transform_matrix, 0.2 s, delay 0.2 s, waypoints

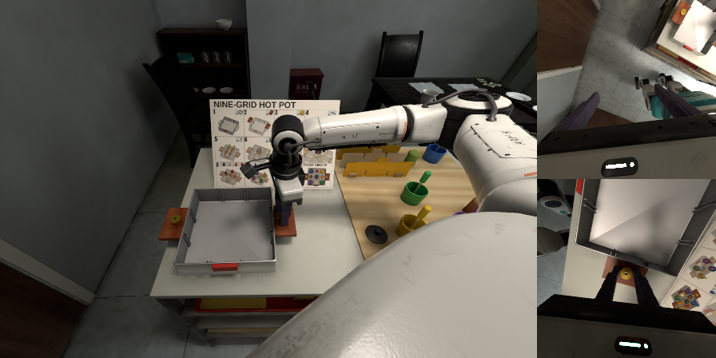R 408 -277 82, 0 0 -100, 93 -38 0, 36. L 301 322 497, 0 0 -100, 0 -100 0, 128. Base. Head -34 45. Camera 137 -46 573, 59 -40 -70, -57 -82 0
right matrix: 0.378 0.926 0.003 0.408 0.926 -0.378 -0.002 -0.277 -0.001 0.004 -1.000 0.082; gripper: 0.036
left matrix: 1.000 0.001 0.001 0.301 0.001 -1.000 -0.001 0.322 0.001 0.001 -1.000 0.497; gripper: 0.128
base: 0.000 0.000 0.000
head: -0.602 0.781

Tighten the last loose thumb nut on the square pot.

right matrix: -0.079 0.997 0.002 0.408 0.997 0.079 -0.005 -0.277 -0.005 0.001 -1.000 0.083
left matrix: 1.000 0.001 0.001 0.301 0.001 -1.000 0.000 0.322 0.001 0.000 -1.000 0.496
head: -0.585 0.778
